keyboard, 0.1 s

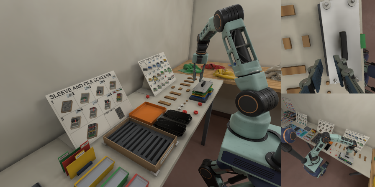R 405 402 1042, 0 100 2, 88 1 -47, 28. Base. Camera 1360, -2 44 90, 100 5 0

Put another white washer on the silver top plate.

> a19 s22
